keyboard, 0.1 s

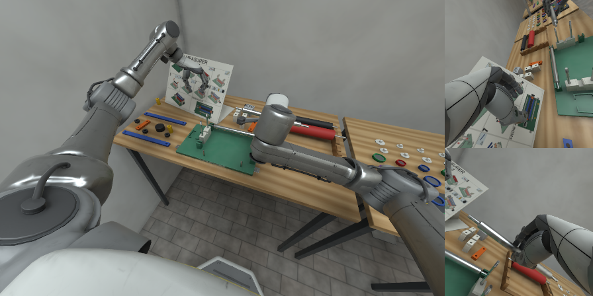R 177 341 480, 18 85 50, 30 -53 79, 12, tips 16 36 134, 25 64 135, 6 64 135, -11 63 131. L -128 357 719, 0 100 0, -99 0 -16, 40, tips 14 -23 134, 25 -79 135, 6 -79 135, -12 -79 131. Base. Camera 540, 0 73 68, 100 0 0

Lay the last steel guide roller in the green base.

R> a22 s5 x12 L> x1
